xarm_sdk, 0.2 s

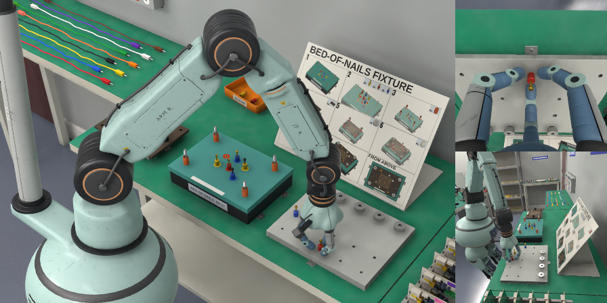R 294 -325 835, 0 -1 -100, 49 87 0, 22, tips 0 -19 146, 17 9 146, -17 9 146. Base. Camera -673 -949 2081, 56 52 -64, 65 -76 -5
arm.set_servo_cartesian([294.4, -325.5, 834.6, -179.8, 0.2, 150.3])
arm.set_gripper_position(132)
arm.move_thumb(0.0, -18.9, 146.2)
arm.move_index(16.6, 9.5, 146.4)
arm.move_middle(-16.7, 9.3, 146.5)
base.move(0.0, 0.0, 0.0)

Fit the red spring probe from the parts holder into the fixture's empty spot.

arm.set_servo_cartesian([294.5, -325.4, 834.8, -179.8, 0.2, 150.3])
arm.set_gripper_position(102)
arm.move_thumb(0.0, -14.9, 146.2)
arm.move_index(12.6, 7.5, 146.4)
arm.move_middle(-12.7, 7.2, 146.5)
base.move(-0.2, 0.0, 0.0)
